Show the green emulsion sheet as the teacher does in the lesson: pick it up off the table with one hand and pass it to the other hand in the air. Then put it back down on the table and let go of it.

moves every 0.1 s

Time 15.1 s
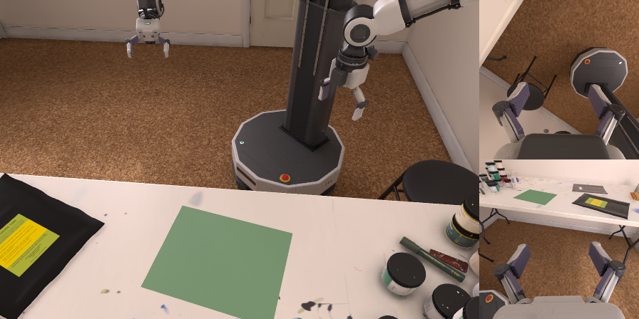C546 R428632488510530405401494488096e425537545 L564634424500600500436500577096e629536415

R500499501 L501499501
R502501499499499503500 L497499496500497502500
R504503495498498507500 L490498487500493504500
R507505491497497511500 L481498479500489508500
R508507487497497514500 L473498473501486510500
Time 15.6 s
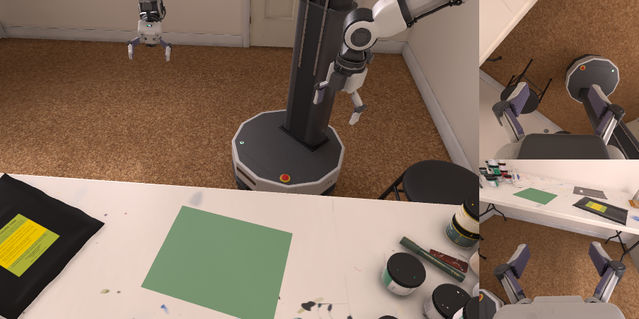C546 R429633485509529405402484485096e426539543 L559634419494600500429495570096e625532414

R510508485496497517500 L468498472501484512500
R511509484496496518500 L465496471501483513500
R511509485495496518500 L465496472501483513500
R511508485495496518500 L465496471501483514500
R511508485495496518500 L465496471501484514500
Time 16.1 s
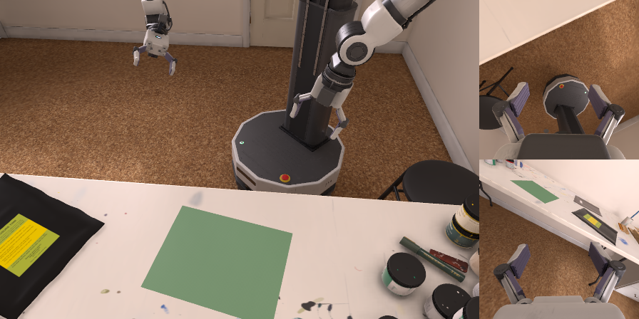C546 R434637478508525403411458482096e432545533 L544633406477597499416480550096e608520411

R511508484496496518500 L465496471501484514500
R510509484496496518500 L464496470501483513500
R510509484496496518500 L464497469501482513500
R510509485495496518500 L464497468501482513500
R511508485495496518500 L464497467500483513500
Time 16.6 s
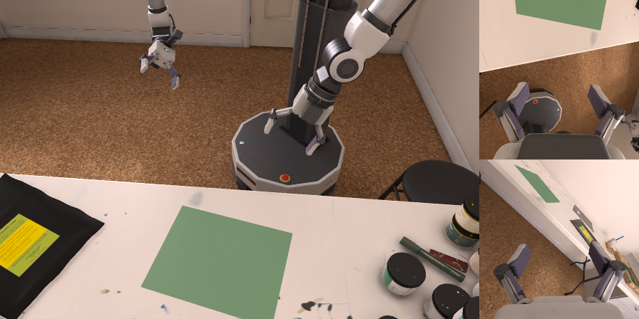C546 R439642470508520402429432480096e438552526 L527632391459591492411462525096e590516410

R511508485495496518500 L465497467500483512500
R511508484496496518500 L464498467500483512500
R511508484496496518500 L464498466501482512500
R511508485496496518500 L463498465501482513500
R511508485496496518500 L463498465500482513500
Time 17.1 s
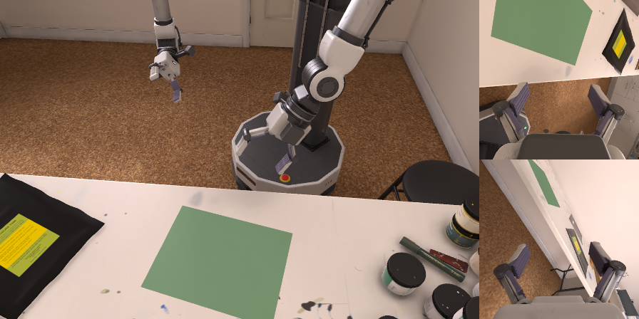C546 R444647461509515402457412482096e444559521 L508632373446581479417444497096e571519410

R511509485496496518500 L463498465500483513500
R511509484496496518500 L462498466500483513500
R511509485495496518500 L462498467500483513500
R510508485495496517500 L462498470500483513500
R510508486496496517500 L462497472501483514500
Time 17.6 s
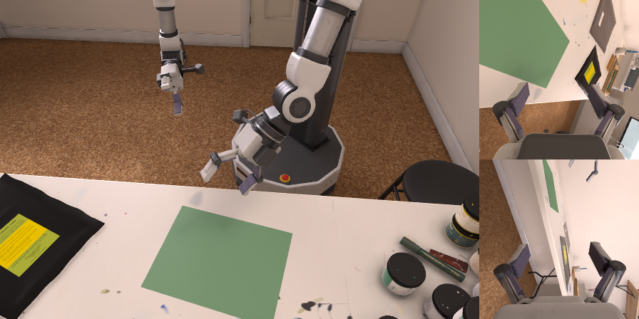C546 R449651453512511401485402487096e449567518 L490632357438570464434429475096e553527412

R509506487497497515500 L464496476501485513500
R509505490497497513500 L469497479501487512500
R505503494498498508500 L479497486500490508500
R503501498499499504500 L490498494
hold
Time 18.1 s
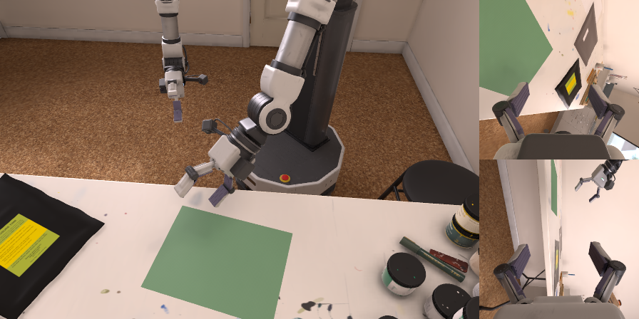C546 R452653449514510402501401490096e452571517 L479631349436562455449422465096e543535414

hold
hold
hold
hold
R500499502 L501498503
L501497504
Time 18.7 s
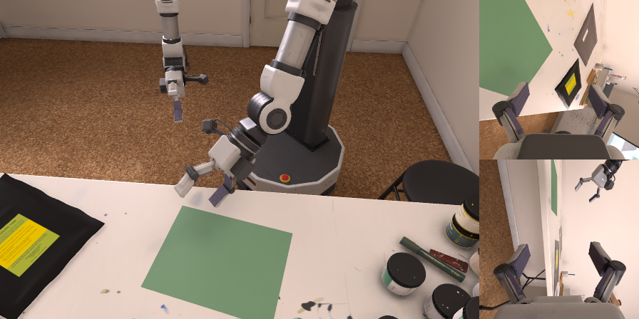C546 R452653449514510402501401490096e452571517 L479631349436562455449421465096e543535414

hold
R500498502
hold
hold
R501500501 L501499502
R501504501e500508501 L501504502e498510500
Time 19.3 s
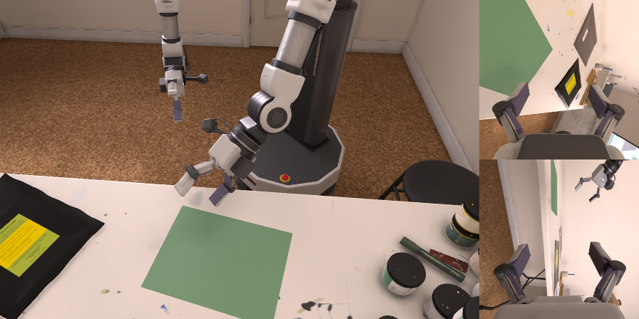C546 R452653449514510402501401490096e452570517 L479631350436562455449421465096e543535414

R501513501e500516501 L501512502e498518500
R500522502e500524501 L500521502e498527500
R500526501e500529501 L500525502e498531500
R500525501e500528501 L500525502e498530500
R500519501e500523500 L500519502e499525500
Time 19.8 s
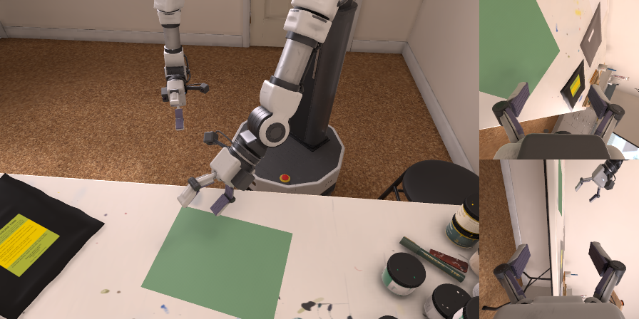C546 R452663449514510402501401490096e452580517 L479641349436562455449422465096e543545414

R500511502 L501511502
hold
hold
hold
L500499502
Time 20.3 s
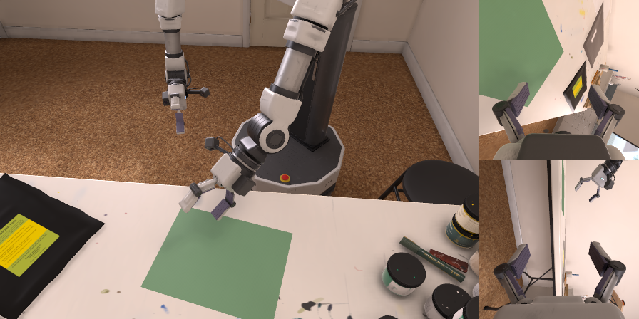C546 R452666449514510402501401490096e452583517 L479644349436562455449421465096e543548414

hold
L501500499500499501500
R500500499 L505503488498495503500
R500500498500501500500 L510508474496491505500
R500501496 L514514461494487507500
R500501496500501500500 L515519457494485507500
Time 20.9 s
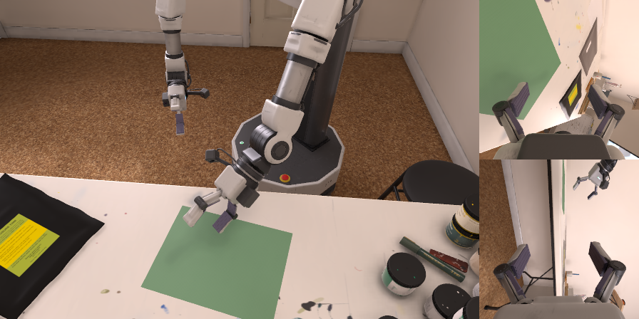C546 R452666448513510401501401490096e452584517 L482647341437557446457418463096e543555413

R499501496500501500500 L513524465495487506500
R499500496 L509526478496491504500
R499501496500502500500 L505526490497495502500
R499501495 L500521500498498501500
R499502494500502500500 L494513510499502500500
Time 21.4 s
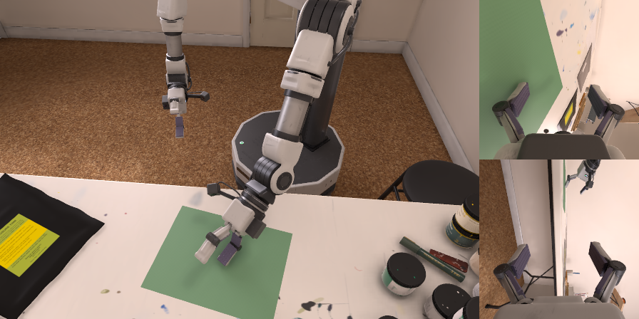C546 R451668445511511401501401489096e453585516 L485659330442550436467413462096e542574414

R498501494 L487506521499506500500
R499502494500502500500 L477502530499510500500
R498502493 L469500537500512500500
R499503493500502500500 L465500541500514500500
R499502492500502500500 L464499541500514500500
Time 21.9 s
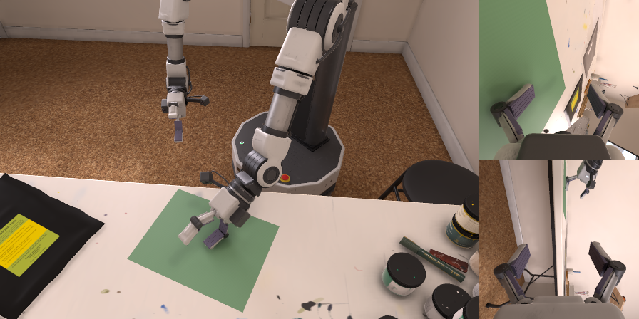C546 R450669442509511401501401489096e455587516 L475661343433550445461413468094e537572416

R499502493500502500500 L464499541500515500500
R499502493500502500500 L464499541500515500500
R499502494500502500500 L464499541500515500500
R499501494500502500500 L464499542500514500500
R499501494500502500500 L465499542501514501500
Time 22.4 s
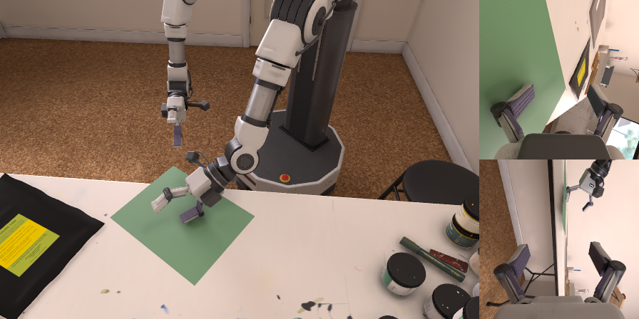C546 R450670438506511401500401489096e457590515 L457660361422550462455413478094e529571422

R499501494500502500500 L466499541501514501500
R499501495 L471499535500513500500
R499501496500501500500 L477498528500510500500
R499501496500501500500 L486494518500507500500
R500501496500502500500 L494486511
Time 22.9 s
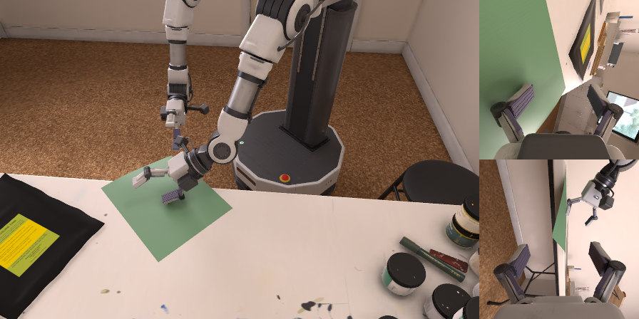C546 R449671435504511401500401489096e458592515 L444660375417550477452414486094e523571426

R500501497 L502473505
R500500497 L507461502
R499499498500501501500 L511455501
R500500499 L511458501
L508474501
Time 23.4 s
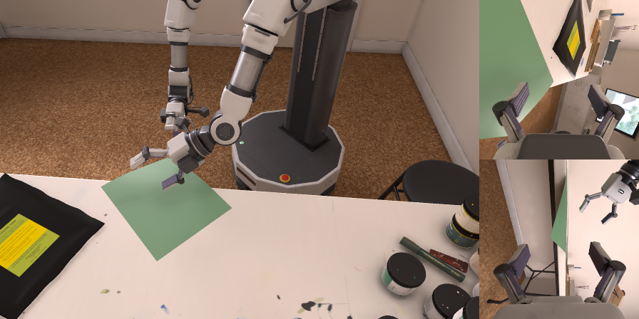C546 R449672433502511401500401489096e459593515 L447644376416550477452413487096e525554425

hold
R500499501
hold
L500498501
R500500495502498500500
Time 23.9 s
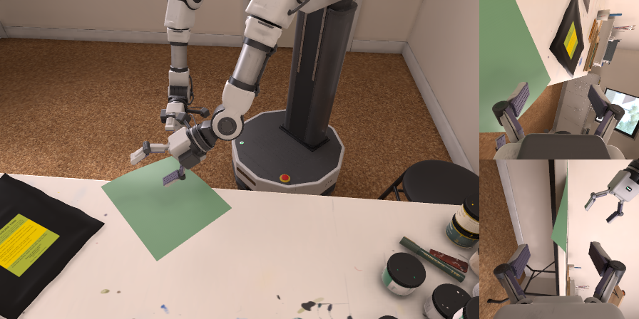C546 R449672433502511401500401489096e459593515 L448642376416550478452414487096e526552424

R498502485504495500500
R497503476505494500500
R498504473505496500500
R500503474503498500500
R502503477502499500500
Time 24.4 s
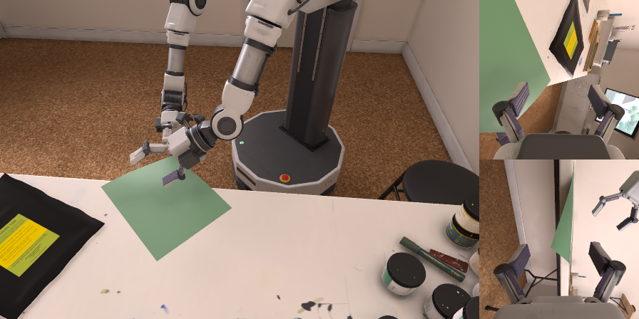C546 R448674422508517402501401483096e462600516 L448642376416550478452414487096e526552424

R501501486
R501498494500500500460
R500492500500501500460
R501485502500501500461
R500485502
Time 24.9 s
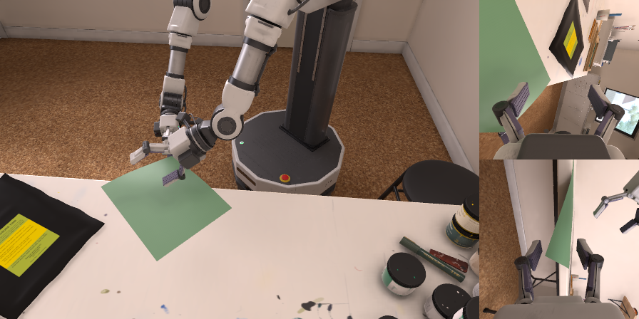C546 R448673418508518402501402482053e463601516 L448642376416550478452413487096e526552424

R501490502
hold
R501498502500499500460
R501499502500500500460
R501499502500500500460
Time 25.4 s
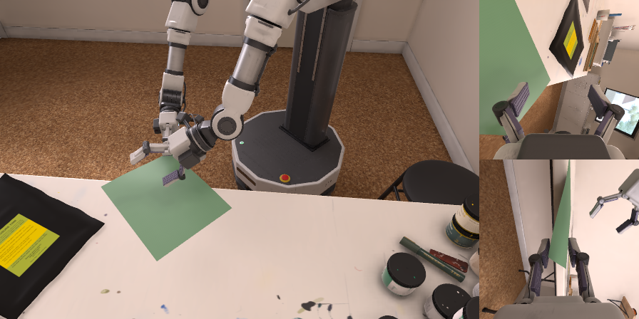C546 R448671418509518402501402482019e463598515 L448642376416550478452413487096e526552424

R501498501500500500480
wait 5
L501499502
R501498502
hold
hold
